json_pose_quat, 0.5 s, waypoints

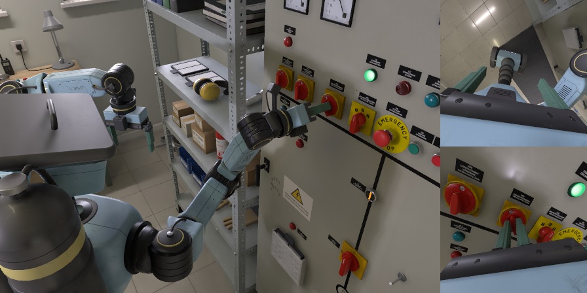R 382 -548 1405, 70 -72 1, -57 -54 62, 12. L 293 -19 1270, 0 0 -100, 0 -100 0, 110. Camera -426 -518 1827, 78 25 -57, 27 -96 -4
{"right": {"position": [0.382, -0.548, 1.405], "rotation": [0.476, 0.701, -0.047, 0.529], "gripper": 0.012}, "left": {"position": [0.293, -0.019, 1.270], "rotation": [0.002, -1.000, -0.001, 0.000], "gripper": 0.110}}

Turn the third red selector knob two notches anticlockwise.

{"right": {"position": [0.381, -0.538, 1.409], "rotation": [0.475, 0.699, -0.058, 0.532]}, "left": {"position": [0.292, -0.012, 1.271], "rotation": [-0.001, -1.000, -0.001, 0.000]}}
